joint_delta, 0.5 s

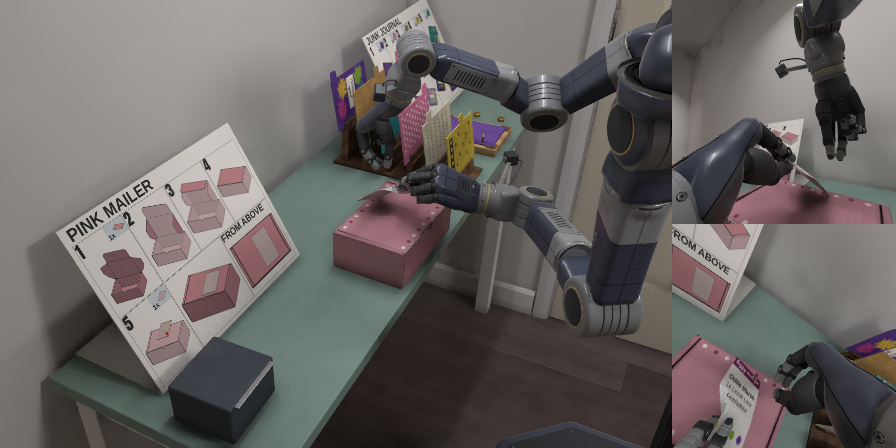R joints 7 53 -44 72 22 -95 40, 569 -58 161, -28 3 -96, 96 -7 -28, 6, tips 15 36 124, 24 57 125, 6 57 125, -10 40 66, -21 39 59. L joints -55 8 -1 75 80 78 -50, 492 -5 155, 92 1 -39, -32 -55 -77, 0, tips 15 -43 124, 24 -50 126, 6 -51 125, -10 -42 60, -22 -40 54. Torso joints 641. Base. Camera 75 1045 815, 40 -73 -56, -88 -48 -1

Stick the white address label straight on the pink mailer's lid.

R501532487436605546302501t500500500i500500500m500500500r500500500l500500500 L465582514442607628590500t500498499i498505499m500503499r500500499l500500500 B500500500
